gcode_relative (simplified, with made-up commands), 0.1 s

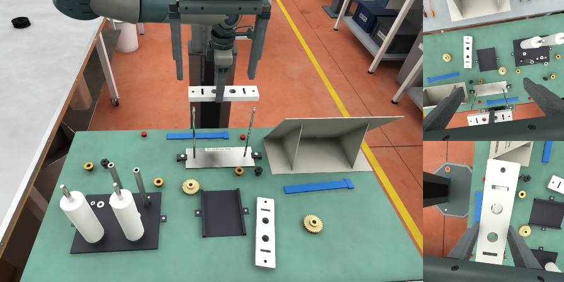R 402 -20 1056, 0 -1 -100, 100 0 0, 58. L 662 -61 1305, 0 0 -100, 0 -100 0, 128. Base. Camera 1111 -111 1602, -67 7 -74, 7 100 4

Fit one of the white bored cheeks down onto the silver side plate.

T1 G91 G1 X8.8 Y-0.1 Z-0.3 A0.0 B0.0 C0.0 S47.5
